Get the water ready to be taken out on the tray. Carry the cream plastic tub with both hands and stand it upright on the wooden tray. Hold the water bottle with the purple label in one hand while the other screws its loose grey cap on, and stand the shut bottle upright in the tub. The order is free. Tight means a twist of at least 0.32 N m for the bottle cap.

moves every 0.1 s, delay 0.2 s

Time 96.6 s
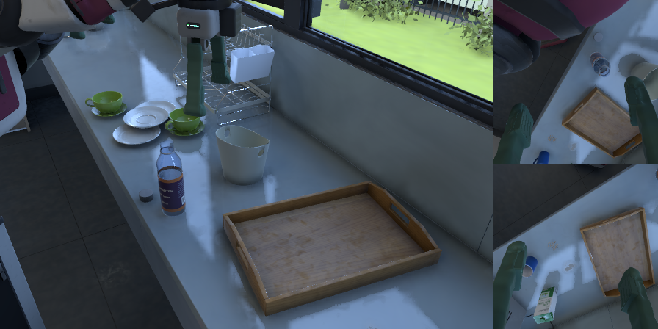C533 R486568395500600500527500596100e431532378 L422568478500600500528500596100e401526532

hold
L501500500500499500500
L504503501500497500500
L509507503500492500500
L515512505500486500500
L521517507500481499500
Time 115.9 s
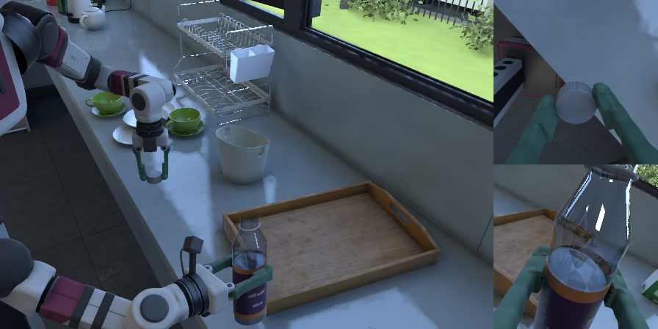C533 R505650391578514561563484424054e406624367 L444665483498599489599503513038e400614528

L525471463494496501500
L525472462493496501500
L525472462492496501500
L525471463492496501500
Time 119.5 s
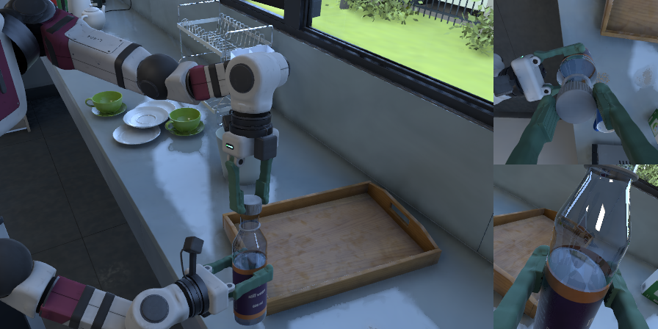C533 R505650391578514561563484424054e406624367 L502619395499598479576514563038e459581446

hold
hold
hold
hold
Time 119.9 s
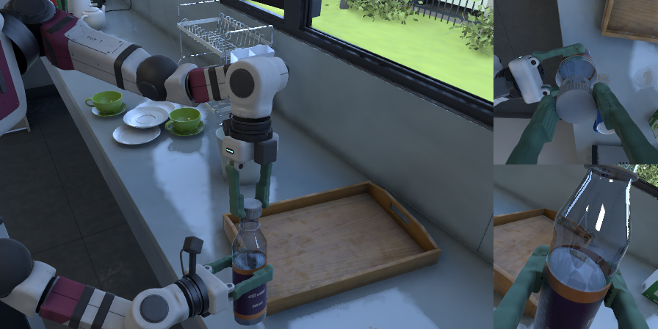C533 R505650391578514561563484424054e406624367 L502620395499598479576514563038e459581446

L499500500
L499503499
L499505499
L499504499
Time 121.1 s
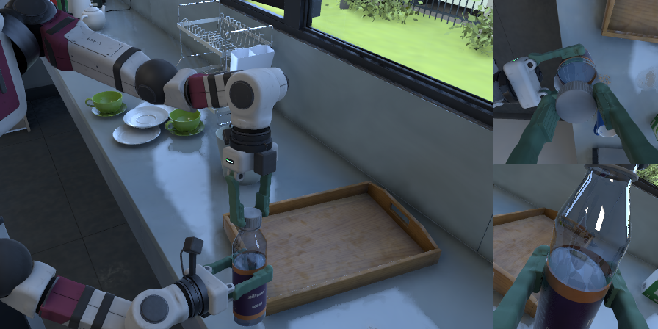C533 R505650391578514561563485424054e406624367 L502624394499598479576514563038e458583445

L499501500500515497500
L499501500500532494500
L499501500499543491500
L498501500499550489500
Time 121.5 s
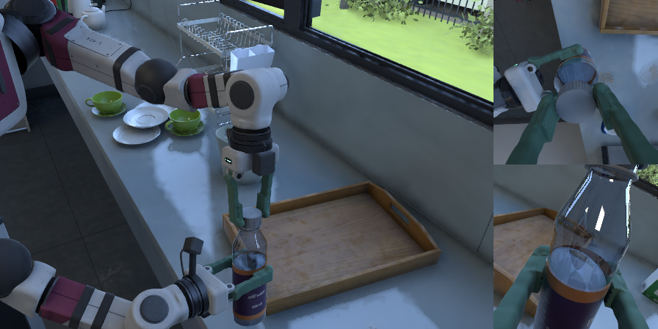C533 R505650391578514561563485424054e406624367 L502624394499598480589510544038e458582445

L498501500499553489500
L499502500499554489500
L499501500499554489500
L499501500499554488500
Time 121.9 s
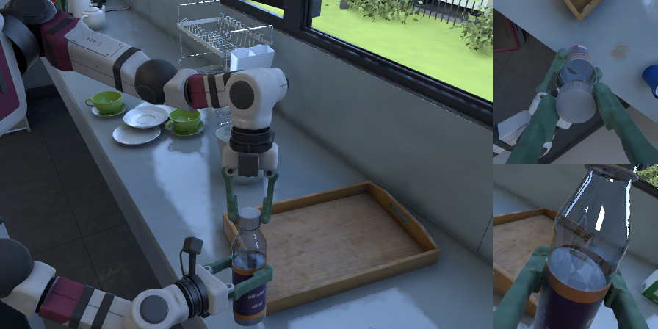C533 R505650391578514561563484424054e406624367 L502624394499598479595494468038e458582445

L499501499499554488500
L499502499499554488500
L499502499499554488500
L499502499499554488500
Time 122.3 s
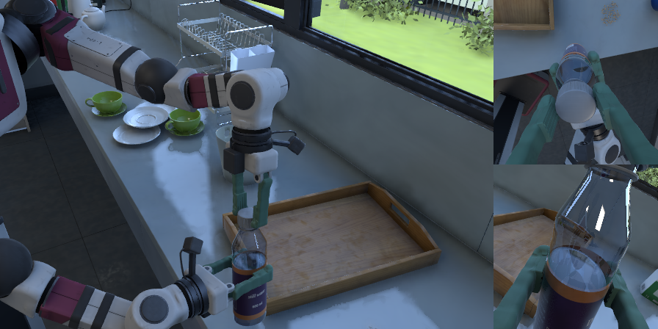C533 R505650391578514561563484424054e406624367 L502624394499598480539482410038e458582445

L499501499498554489500
L499501499498554489500
L499501500498554489500
L498502500498554489500
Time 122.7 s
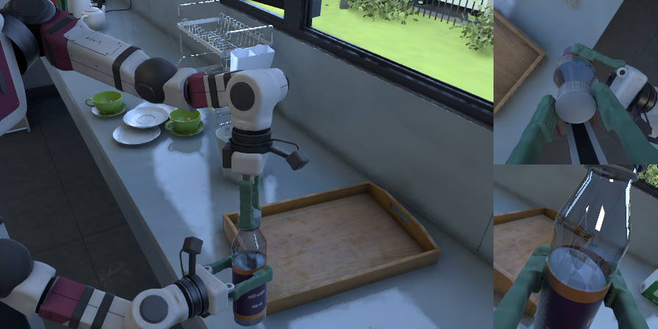C533 R505650391578514561563484424054e406625367 L502624394499598481458482411038e458582444

L498502499498554489500
L498502499499553490500
L498501500499548491500
L498501500499541492500
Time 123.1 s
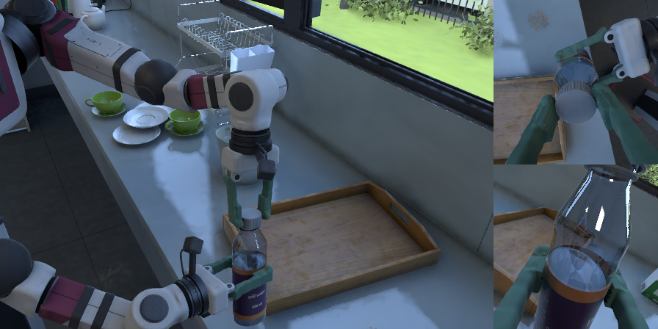C533 R505650391578514561563484424054e406625367 L502624393500598480405494469038e458583445

L498501500499532494500
L498501500499524496500
L499502500500518497500
L499502500500515498500
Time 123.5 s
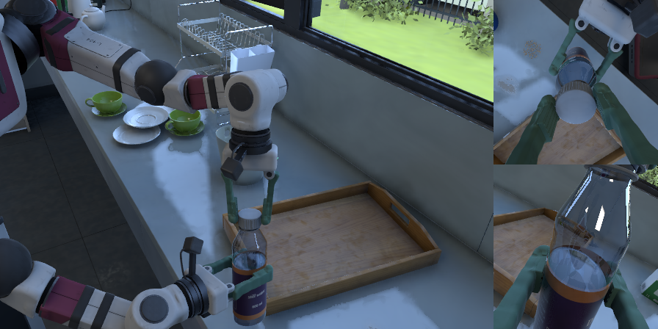C533 R505650391578514561563484424054e406624367 L502624393500598479402504519038e458583445

L498501500500512498500
L498501501500510498500
L498501501500510498500
L499501501500509499500
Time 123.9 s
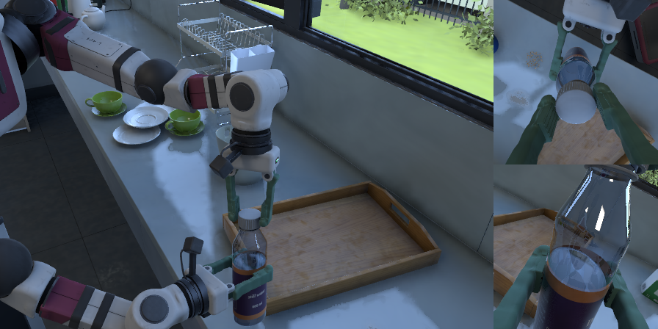C533 R505650391578514561563485424054e406624367 L502624393500598479407507537038e458583445

L499502500500509499500
L499502500500510498500
L498501500500510498500
L498501500500510498500
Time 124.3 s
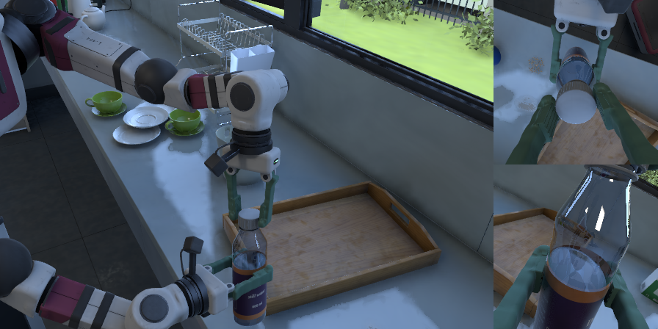C533 R505650391578514561562484423054e406625367 L502624393499598479413510549038e458582445

L498501500500510498500
L499501501499509498500
L499501500499508499500
L499501500500506499500
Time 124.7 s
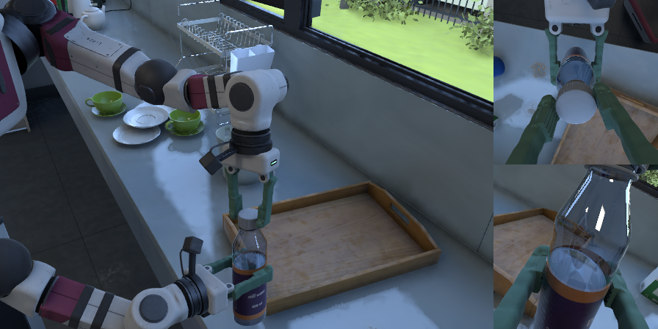C533 R505650391578514561562484423054e406625367 L502624393500598479420512559038e458583445

L499501500500505499500
L499501500500505499500
L499501500500505499500
L499501500500504499500
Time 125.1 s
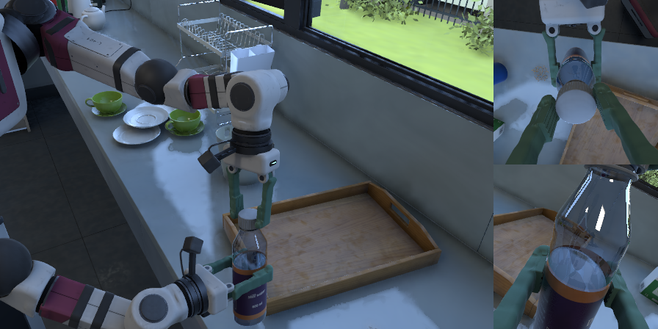C533 R505650391579514560562484423054e406625367 L502624393499598479424513563038e458582445

L499501500500504499500
L498501500500505499500
R499499500500500500500 L499499500500500500500
hold
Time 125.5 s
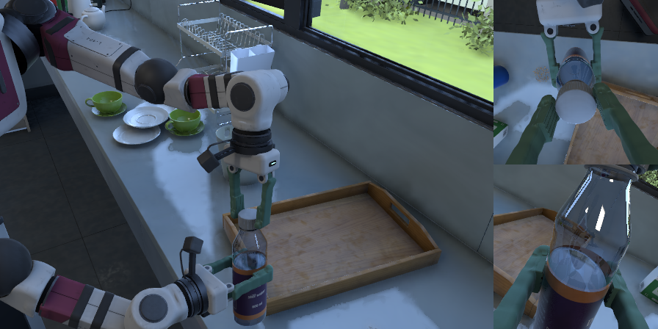C533 R505650391579514560562484423054e406625367 L502624393499598479427513567038e458582445

hold
hold
L499500501500499500500
hold
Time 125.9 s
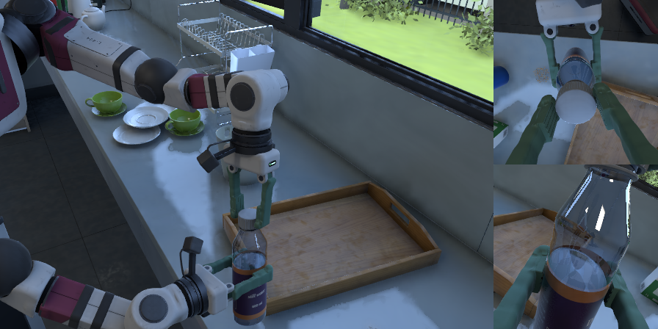C533 R505650391578514561562485423054e406625367 L502624393499598479426513566038e458582445

L499500500500503499500
L500499500500507498500
L499499500500506499500
L499499500500504499500
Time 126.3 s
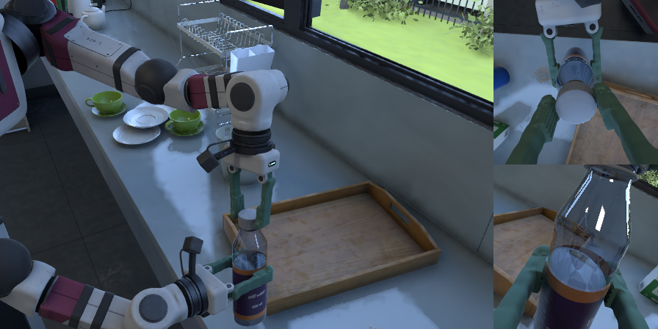C533 R505650391579514560561484422054e406625367 L502625393499598479427514567038e458582445

hold
L499499500500503499500
hold
hold
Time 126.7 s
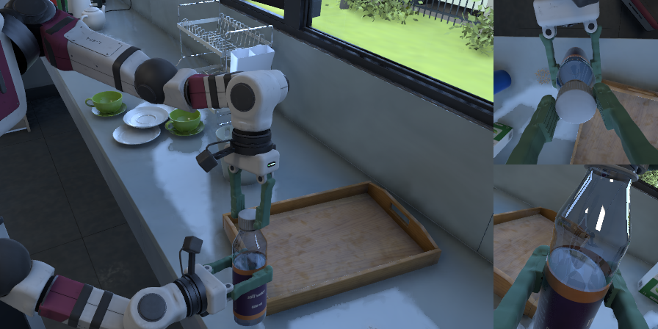C533 R505650391580513559560484422054e405625368 L502624393499598479430514570038e458582445

hold
hold
L499499501500503499500
L499498501
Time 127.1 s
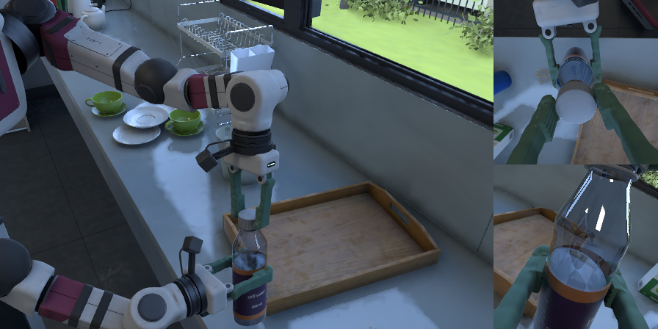C533 R505650391580513559560484422054e405625368 L502624393499598479430514570038e458582445

hold
hold
R499500500500498500531 L499499500500501500500
L499499500500500500500
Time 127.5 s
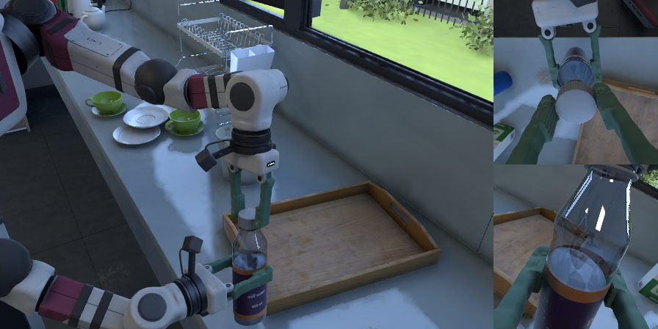C533 R506650391580513559561484422054e405625368 L502624393499598479431514571038e458582445

R499499500
L499498501
hold
R498499500
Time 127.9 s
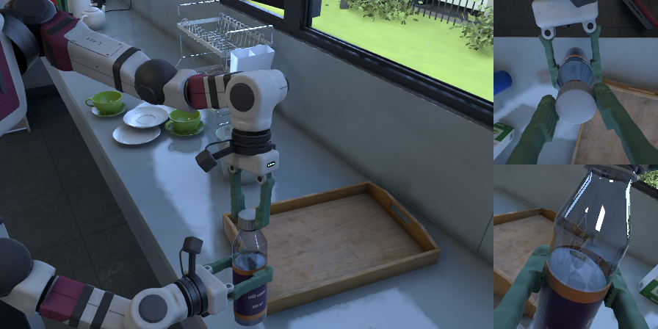C533 R506650391579513560561484423060e406625367 L502625393499598480431514571038e458582445

R492499495 L499496500
R484498489 L499495500
R477496483500500500500 L499493500
R473495480 L499491501
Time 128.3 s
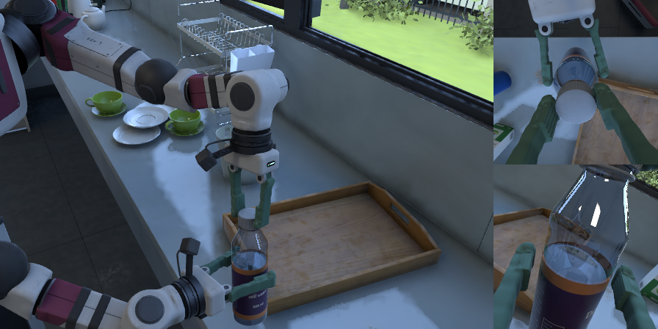C533 R502649389579514560562484423085e402627366 L502624394499598480431514571038e458582445

R475495482 L499490505499498500500
R482496487 L499491512499496500500
R491498494 L499490526498492501500
R497498501500499500500 L499490539496488501500
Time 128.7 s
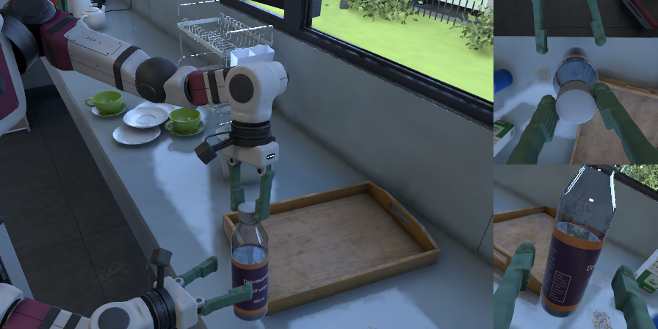C533 R492648381579514560562484423085e391632362 L502621396500598479429514569038e459583447

R500496511500496500500 L499491547493486501500
R501492521501491500500 L498491550491485500500
R500487532501486500500 L497491550492484500500
R498484539500482500500 L496491550493484500500
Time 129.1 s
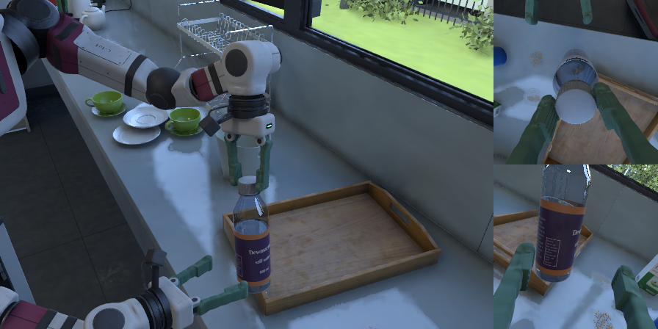C533 R492646385574513565567485427085e393632362 L502617415505595470417520551038e459595464

R495483541500480501500 L497491550495484500500
R492483542500479502500 L497491551497484501500
R488483541499478502500 L497491551499485502500
R485483540498477502500 L497490551501485503500
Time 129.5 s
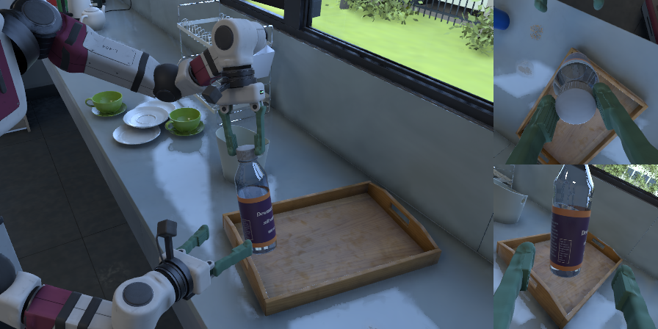C533 R491639403552514584585486449085e403627364 L501613437513593466407523528038e457598486

R482484536497477503500 L497490551502484503500
R480484533496477504500 L497491551502484503500
R477484530496477505500 L497491551503484503500
R476485526495478505500 L497490551503484504500
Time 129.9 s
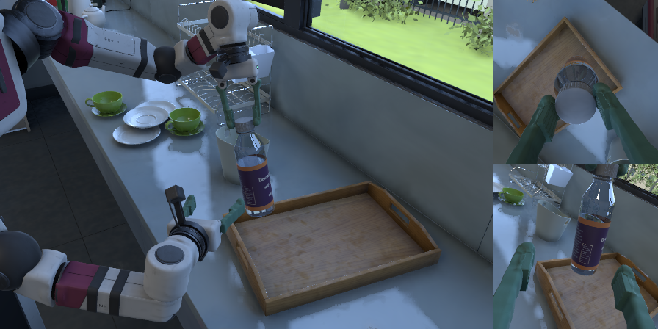C533 R485633418525518595597488477085e411621367 L500610457515594471402519508038e454595499

R475486522495479505500 L497490551503485504500
R475487518494479505500 L497490551503485504500
R478490513495483504500 L496491550503484505500
R484492508496488503500 L496491550503484505500
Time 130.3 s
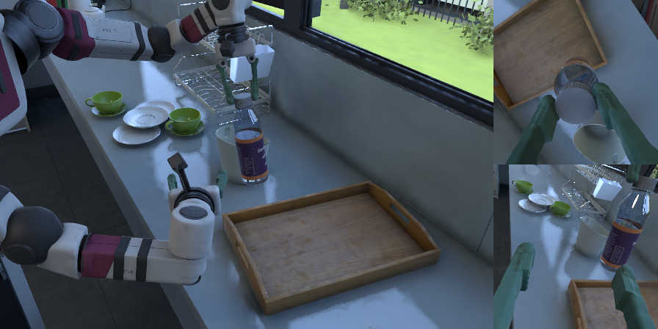C533 R474626430487527595599497514085e421610372 L500606483515597479402512482038e447585517

R491496503498494502500 L496492548503483504500
L496493545503481504500
R498499499500499500500 L496495541502478505500
R499499499 L495497538502476505500
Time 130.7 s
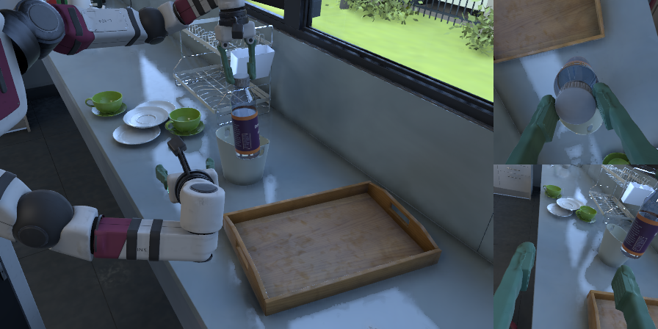C533 R469624433476530592597501525085e424607374 L499603504512598486410505457038e441577526

L495499537502475505500
L496499537502475505500
L496498536502476505500
L495498534503477504500
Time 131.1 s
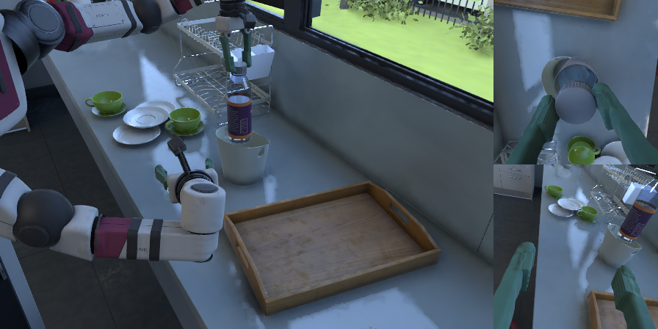C533 R469624433476530592597501525085e424607374 L497603519509599491428500430038e439573529

L495498527503480504500
L497498519502486503500
L498498509501493501500
L499498502
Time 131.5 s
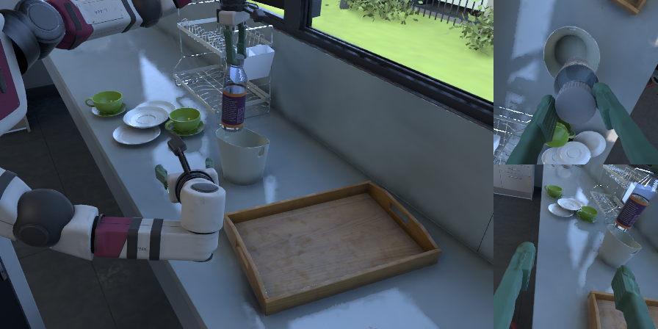C533 R469624433476530592597501525085e424607374 L496603534504600496456498410038e438569529

hold
L499498499500500501500
L499498499500499501500
hold
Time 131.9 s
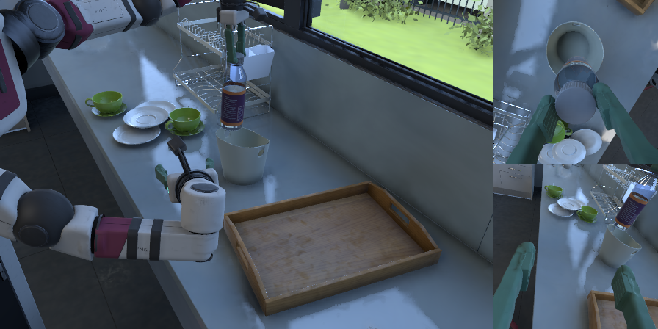C533 R469624433476530592597501525085e424607374 L496603535504600496458498409038e438569529

hold
hold
hold
L499498498
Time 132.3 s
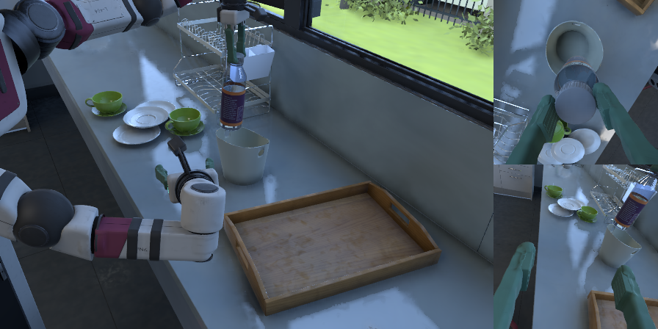C533 R469624433476530592597501525085e424607374 L496603535503600497459498409038e439569529

L499498498500499500500
hold
hold
L501498499500500499500
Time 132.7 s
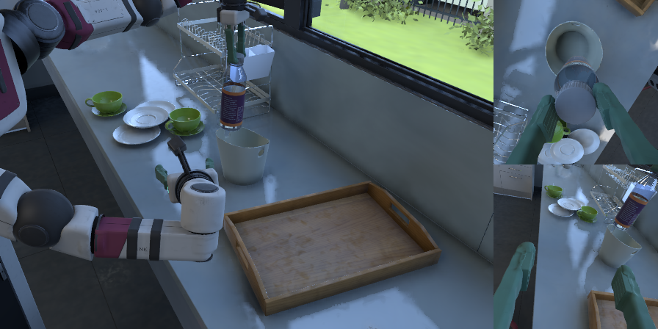C533 R469624433476530592597501525085e424607374 L496603535503600496460498409038e439569529

L503498499500500497500
L506498499499500495500
L507498499499500494500
L506498498499500495500
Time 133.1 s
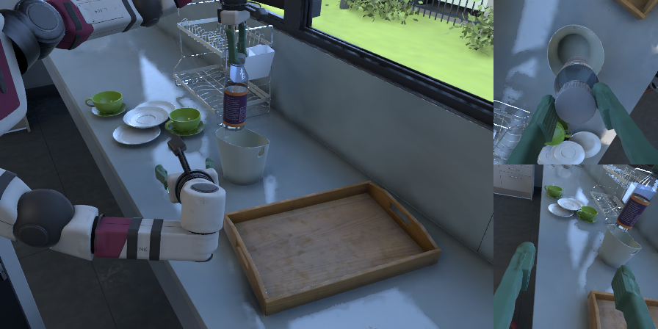C533 R469624433476530592597501525085e424607374 L498603535508600496460499409038e438569529

L504498499500500497500
L501498499500500498500
hold
hold
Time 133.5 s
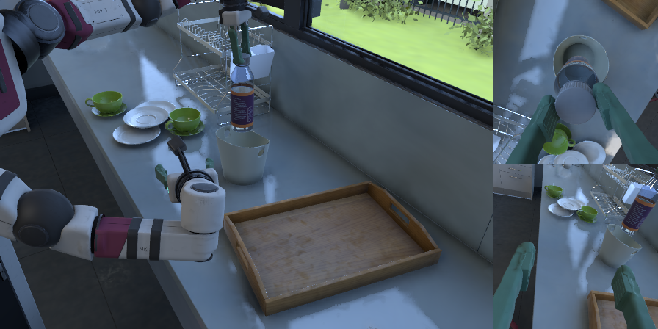C533 R470624433476530592597501525085e424607374 L500604534513599495459501409038e437569530

hold
R499501499 L499499500
R499506499e500507500 L499504499e500505500
R499513499e500515500 L499511499e500513500
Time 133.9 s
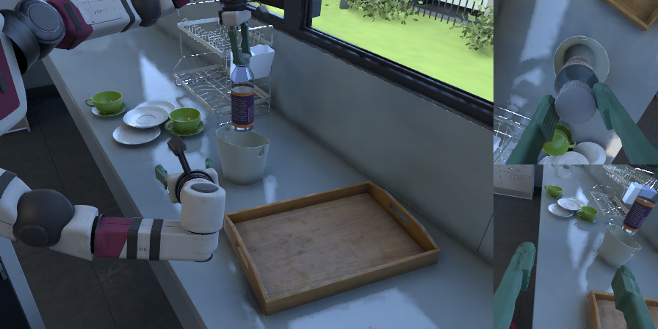C533 R469624433476530592597501525085e424607374 L500604534513599495460501409038e437569530

R500518499e500520500 L499517499e500519500
R500523499e500521500 L500522500e500522500
R500526500e500521500 L500525500e499523500
R499525500e500521500 L499523499e499522501
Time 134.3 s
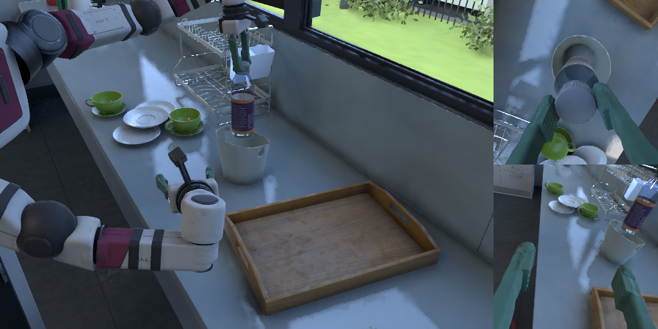C533 R469633432476530592597501525085e424615374 L500612534513599495459501409038e437578530

R499521499e500521500 L499519499e499520500
R499519499e500521500 L499517499e500519500
R499519499e500521500 L499517499e500519500
R499520499e500521500 L499518499e500520500
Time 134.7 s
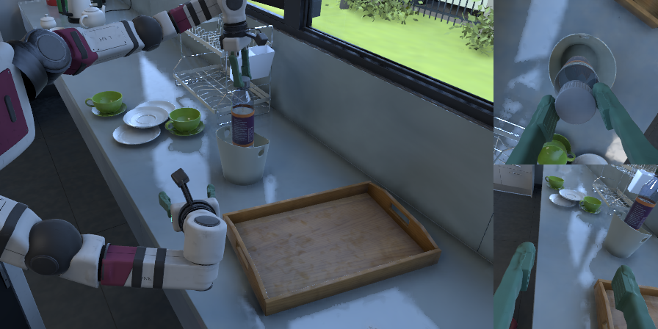C533 R469643432476530592597501525085e424624374 L500622534513599495460501409038e437587530

R499521500e500521500 L499519499e499520500
R500520500e500521500 L499519499e499520500
R499520499e500521500 L499519499e500520500
R499519499e499521500 L499517499e500519500
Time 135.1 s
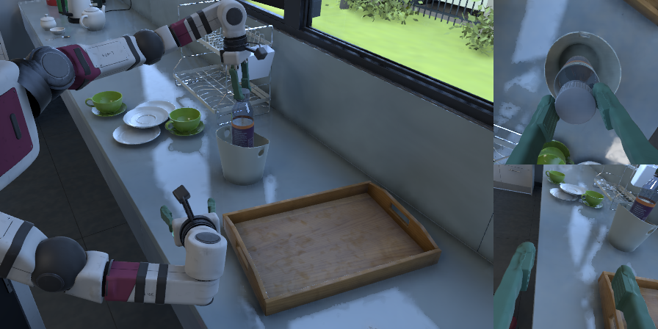C533 R469652433476530592597501525085e424633374 L500632534513599495460501409038e437597530

R499516499e499521500 L499514499e501517500
R499510499e500518500 L499508500e501513500
R499504499 L499502500
hold
